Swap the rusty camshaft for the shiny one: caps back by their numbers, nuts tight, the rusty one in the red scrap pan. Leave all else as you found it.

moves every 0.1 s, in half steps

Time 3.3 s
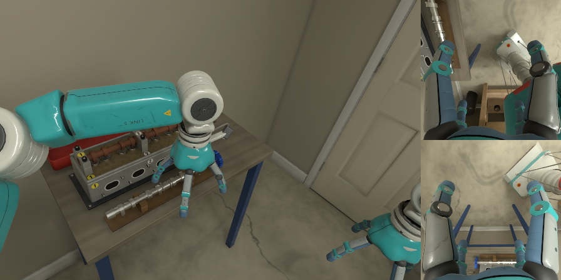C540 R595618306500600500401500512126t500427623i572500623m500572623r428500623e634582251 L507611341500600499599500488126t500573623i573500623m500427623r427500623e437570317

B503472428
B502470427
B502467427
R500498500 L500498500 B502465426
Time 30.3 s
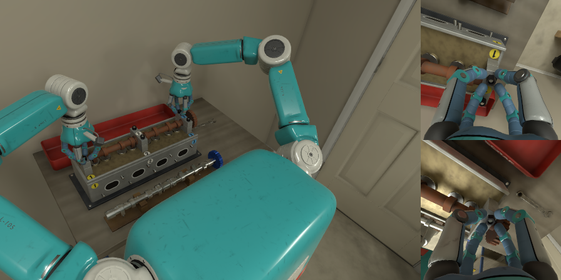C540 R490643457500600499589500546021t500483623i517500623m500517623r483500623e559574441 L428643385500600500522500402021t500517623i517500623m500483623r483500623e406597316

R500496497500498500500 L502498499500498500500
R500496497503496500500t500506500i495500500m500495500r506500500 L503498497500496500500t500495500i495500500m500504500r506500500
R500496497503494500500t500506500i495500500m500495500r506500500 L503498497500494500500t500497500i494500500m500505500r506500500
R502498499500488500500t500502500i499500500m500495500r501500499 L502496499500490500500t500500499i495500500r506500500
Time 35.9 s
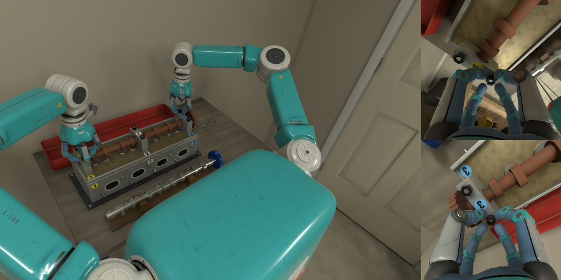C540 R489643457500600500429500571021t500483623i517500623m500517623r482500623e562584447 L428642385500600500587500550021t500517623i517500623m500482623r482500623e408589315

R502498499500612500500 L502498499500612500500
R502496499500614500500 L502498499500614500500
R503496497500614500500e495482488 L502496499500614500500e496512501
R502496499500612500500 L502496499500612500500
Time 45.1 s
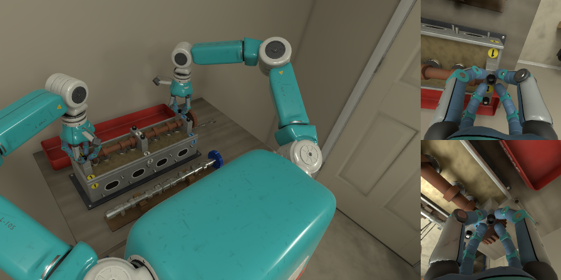C540 R490643457500600500573500569021t500483623i517500624m500517623r483500623e560575442 L428642385500600500511500401021t500517623i518500623m500483623r483500623e406598317

R500498500500498500500t500504501i494500500m500494500r504500501 L502498499500496500500t500495500i496500500m500505500r504500500
R500498500500496500500 L502500499500494500500
R502498499500494500500t500505500i494500499r505500500 L502500499500494500500t500495500i496500500m500505500r504500500
R502498499500492500500t500506499i493500499m500494499r506500499 L502500499500492500500t500497500i495500500m500506500r505500500
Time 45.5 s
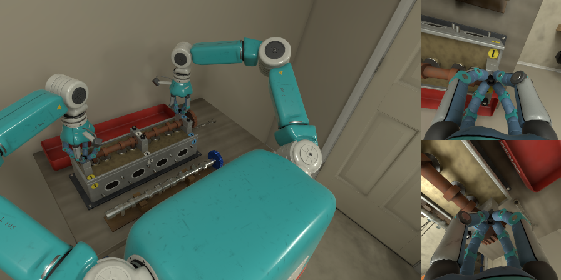C540 R489643457500600500570500571013t500487624i512500624m500513624r487500623e560576442 L428642385500600500514500401013t500513623i514500623m500487624r486500623e406598317

R502498499500480500500t500501499m500499499r506500499 L502498499500478500500t500501500m500506500
R502498499500464500500t500502499i498500499m500497498r502500499 L503498500500460500500i495500500m500501499r505500500
R502498499500438500500t500506497i493500496m500491496r507500496 L502498499501430502500t500496498i497500498m500505497r503500498
R502498499500412500500t500510495i487500492m500485493r512500493e505512509 L503498497501406502500t500492497i491500495m500510494r509500495
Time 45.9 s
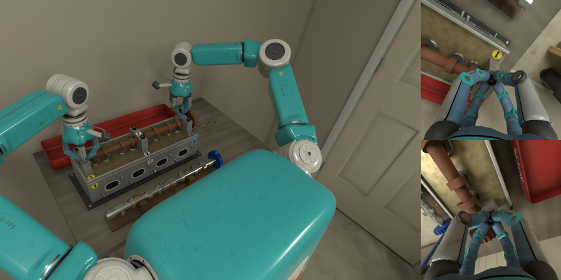C540 R489643457500600500541500591011t500488623i511500623m500512623r488500623e560578443 L428643386500600500552500414010t500513623i512500623m500489623r488500624e406597317

R502498499500402500500t500512494i485500491m500483491r515500491 L503496497500396500500t500491496i490500494m500512494r511500493
R502496499501400502500m500484491 L502496499502392499500t500492496i489500494m500513493r512500493e505482496
R504496499500398500500 L503496497502392499500t500491496i488500493m500514492r513500493
R504496499500398500500e502514509 L503494497500392500500t500490495i488500493m500514492
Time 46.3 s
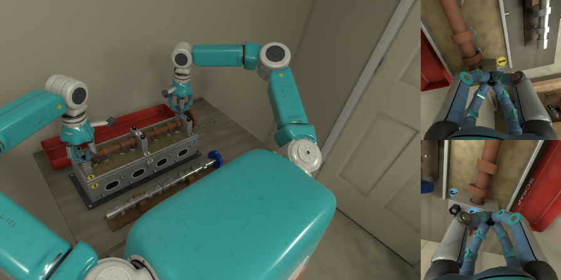C540 R489643457500600500468500595010t500488623i510500623m500511623r489500623e561581446 L428643385500600500597500477008t500512623i511500623m500490623r488500623e407594316

R503496500500400500500r514500492 L504496499500392500500i487500493m500515492r514500493
R503496500500400500500 L504496499501394502500i486500492m500515491r514500492
R503496500500400500500e502514509 L504494499503394500500e507480496
R503496500500400500500 L504496499502392499500t500490494
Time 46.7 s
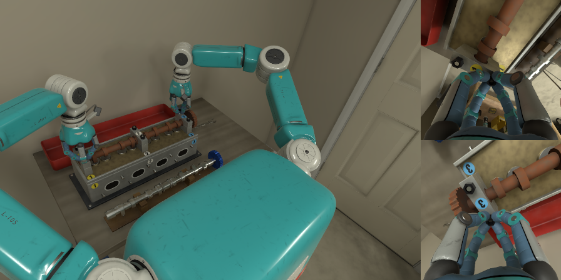C540 R489643457500600500412500548010t500488623i510500623m500511623r489500623e561584448 L428643385500600500585500553008t500512623i511500623m500490623r488500623e408590315

R503496500500398500500 L506496500502392499500
R503496500500398500500e502512506 L504494502500392500500
R503496500500400500500 L504494502500392500500
R503496500500400500500 L504494502501394502500e511476498
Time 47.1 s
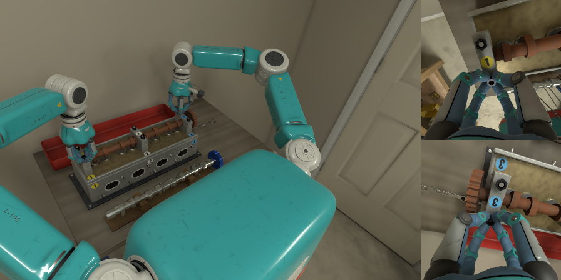C540 R489643457500600499403500475010t500488623i510500623m500511623r489500623e562587449 L428643385501600499520501598008t500512623i511500623m500490623r488500623e409587315

R503496500500398500500 L504494502503394500500
R503496500500398500500e501510504 L504494502503392500500
R501496502500400500500 L503494503502392499500
R503496500501400502500 L503494503500392500500i487499493r513499493
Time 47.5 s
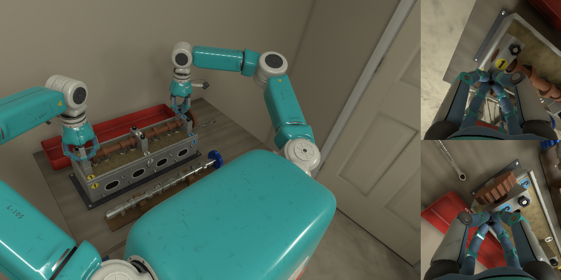C540 R489643457501600500446500416010t500489623i510500623m500511623r489500623e562590450 L428643385501600500444501583008t500512623i511500623m500490623r489500622e411583314

R503496500500398500500e501510504 L501494502500392500500e514476501
R501496502500398500500 L501494502501392502500
R500496500500400500500 L501494502501392502500
R500496500500400500500e500510503 L501494502501394502500
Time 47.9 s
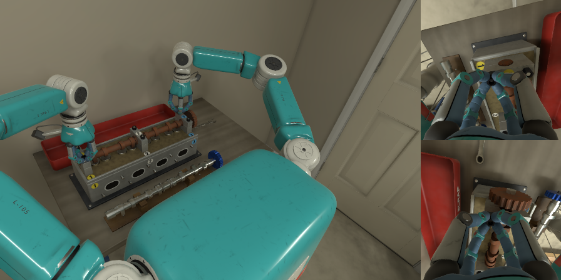C540 R490643457501600500518500402009t500489623i510500623m500511623r488500623e562593452 L429643385500600500402500518008t500512623i511500623m500490623r489500623e414578315

R500496500500400500500 L500494503502394499500
R502496499500400500500 L500494500502392499500
R502496499500398500500e503508503 L500494500500392500500e521472503
R502496499500402500500 L500494500501398502500
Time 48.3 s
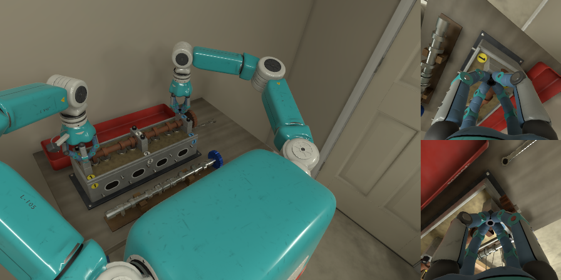C540 R489643457500600500580500440009t500489623i510500623m500511623r488500623e562595452 L429643385500600500418500443008t500512623i511500623m500490623r489500623e418574315

R502494499500426500500 L500492500501422502500t500489494i487499492r513499493
R502494499500454500500 L502492499500452500500i487499492r512499493
R502494499500478500500 L502494499500476500500i487499493r513499493
Li487499493r513499493
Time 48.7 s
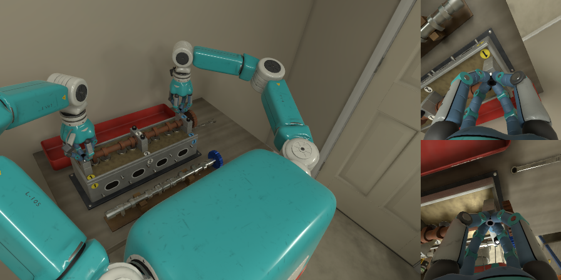C540 R490642457500600500594500467009t500488623i510500622m500511623r488500623e561596453 L429642385500600500441500420008t500512623i511500622m500491623r488500623e420571315

Li488499493r513499493
Rt500511494i487500493m499485491 Li487499493r513499493
Li487499494r513499494
Li488499494r513499494
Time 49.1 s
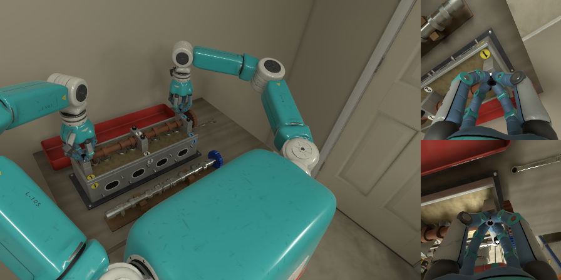C540 R490642457501600500594500467009t500488623i510500623m500511623r488500623e561596453 L429642385500600500440500420008t500512623i511500623m500491623r488500623e420571315

L502498499i487499493r513499493
Rm499485492 L502500499t500488494i487499493r513499493
Li487499493r513499493
Ri488499493m499485492 Li487499493r513499493
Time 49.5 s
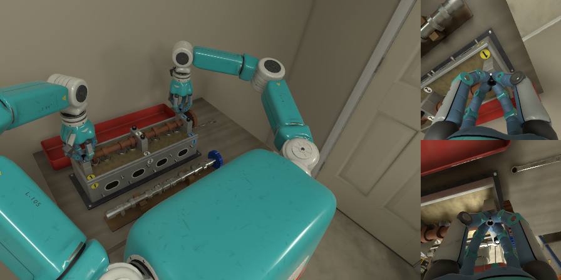C540 R490642457500600500594500467009t500489623i510500623m500511623r488500623e561596453 L429642385500600500440500420008t500512623i511500623m500491623r488500623e420571315

Ri488499493m499485492 Li487499493r512499493
Ri488499493m498485492r515499492 Li487499493r512499493
R503484500t500509494i490499494m498487493r513499493 L500484497t500490494i490499495m501513493r510499495
R506462500t500508495i492499495m498489494r511499494 L499462496t500491495i492499496m501511494r508499496
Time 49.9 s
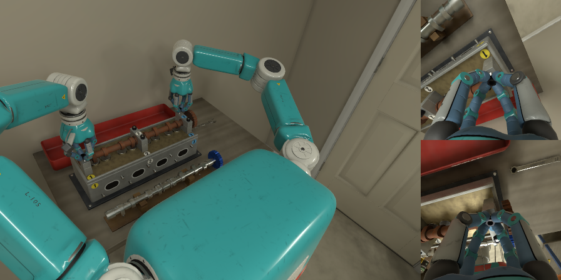C540 R490640458501600500594500467010t500488623i510500623m500511623r488500623e561596453 L428640385500600500440500420008t500512623i511500623m500491623r488500623e420570315

R508456501501512502500t500507496i493499496m498490495r510499495e505478493 L495458494500514500500i493499497m500510495r507499497
R514470504500534500500i494499497m498491496r509499496e509482495 L493472492500538500500t500492496i494499497r506499497
R518486508500556500500t500507497m498491496r509499496e514488498 L491490492500560500500i494499497m500509495r506499497
R520494511500570500500t500506497i495499498m498492496r508499496e520488499 L488496492500572500500t500493496i495499497r505499497
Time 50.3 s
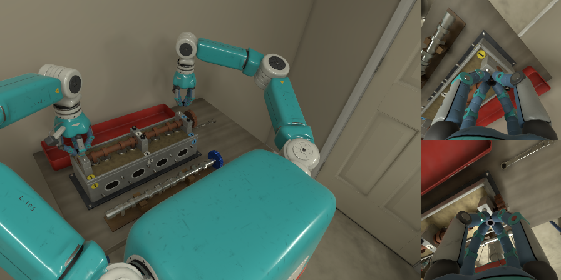C540 R493635459500600500580500440011t500488623i510500623m500512624r488500623e563592452 L426636384500600500418500443009t500512623i512500623m500490623r488500623e419571312

R523498509500574500500i495499498m498492496r508499496 L488500489498576501500t500493497i494499498m500509496r505499498
R525500510500574500500i495499498m498492496r508499496 L488502489500576500500i494499498m500508496r506499498
R526502512500576500500m498492496 L487504490500576500500i495499498r506499498
R526502512500576500500m498492496 L487506490500576500500t500494497i495499497r506499498
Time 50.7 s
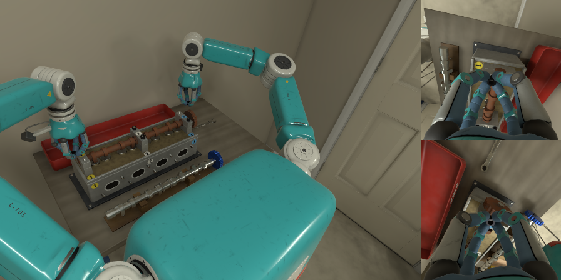C540 R498636462500600500536500407011t500488623i511500623m500512624r488500623e568591452 L423637382500600500400500496009t500512623i512500623m500490623r488500623e415575310

R526502512500576500500m498492496e526492499 L485506489498578501500i495499497r506499497
R526502512500576500500m498492496 L484506487498578501500i495499497r505499497
R526504512500576500500m498492496 L485508489500576500500i495499498r505499498
R526510512500576500500m498492496 L487510488500576500500i495499498r505499498e487516488
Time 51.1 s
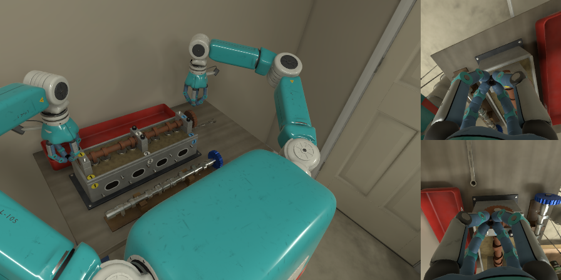C540 R503637465500600500480500402011t500488623i511500623m500512624r488500623e574590452 L420639380500600500414500551009t500512623i512500623m500490623r488500623e411580308

R526516512500578500500m498492496 L488512489500578500500i495499498r505499498e488514489
R526520512500576500500m498492496 L487516490501578502500i495499498r505499498
R525522510500576500500t500506498i495499498m498492497r507499497 L485520489500576500500i495498498r505499498
R523526512502576499500i495499498m498492497r507499497e523500499 L485522489500576500500i495498498r505499498
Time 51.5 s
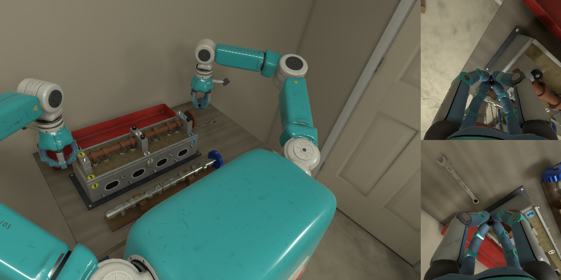C540 R508642467500600499430500428011t500488623i511500623m500512624r488500623e579591452 L417643378500600500455500590009t500512623i512500623m500490623r488500623e408584306

R526528512502576499500m498492496e523502499 L487524490500576500500i495498498r505499498
R526532512500576500500i495499497m498492496r508499496e524506500 L487530488500576500500i495498498r505499498
R525548510500570500500i495499497m498492496r508499496e521512503 L488540489500564500500i495498497r505499497
R521562509500562500500i495499497m498492496r508499496e515518505 L492556494500544500500i495498497r506499497
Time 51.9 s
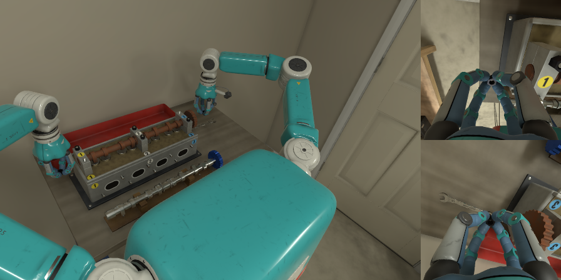C540 R514652470501600500403501474011t500488624i511500623m500512624r488500623e583592452 L414651376500600500504500600009t500512623i512500623m500490623r488500623e405589304

R518574508500550500500i495499498m498492496r507499497e512526508 L496570495500524500500i495498498r505499498
R514580507501540502500t500506497i495499498m498492496e505526509 L500580497i495498498r505499498
R511582504501534502500i495499498m498492496r507499496e502526509 L502582499501502502500i495499498r505499498
R510580505500532500500i495499498m498492496r508499496e497526508 L502582499i495498498r505499498
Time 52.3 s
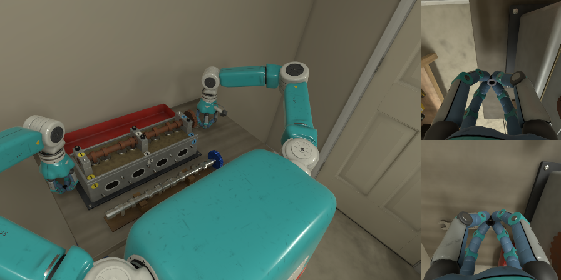C540 R516670471500600500400500504011t500488624i511500623m500512624r488500623e585597454 L413669376500600500511500599009t500512623i512500623m500490623r488500623e402597306

R508568503500524500500i495499498m498492496r508499496 L502572499i495498498r505499498
R504552502500512500500i495499498m498492496r507499497 L500556500i495498498r505499498
R503536500500504500500t500505497i497499498m498494497r505499497 L500538497i495498498r505499498
R502524499i497499498m498494497 L502524499500500500500i495499498r505499498
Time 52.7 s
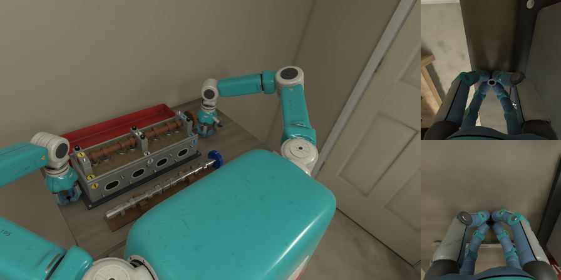C540 R517681472500600499401500513011t500488624i511500623m500512624r488500623e583602456 L413681376500600500511500599009t500512623i512500623m500490623r488500623e401603308

R502512499i497499498m498494497r506499497 L502514499i495499498r505499498
R502504499i497499499m498494497r506499497 Li495498498r505499498
R502502499500500500500m498494497r506499497 Li496498498r505499498
Ri495499498m498493497r507499497 Li496498498r505499498
